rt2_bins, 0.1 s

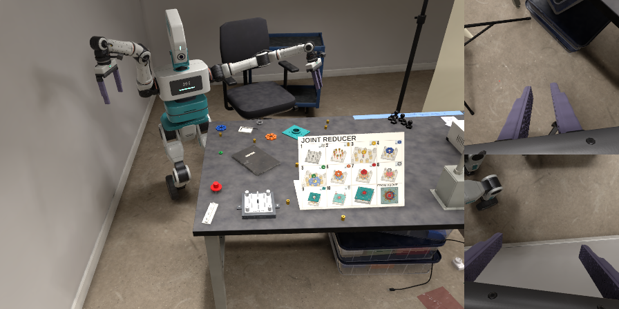R 402 -429 314, 0 0 -100, 84 -54 0, 128. L 392 807 87, 29 17 -94, 52 -86 0, 30. Base. Camera 2056 -415 990, -77 27 -57, 37 93 -6

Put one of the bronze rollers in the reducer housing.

0 128 128 128 128 128 128 0 129 128 128 128 128 128 195 135 128 132
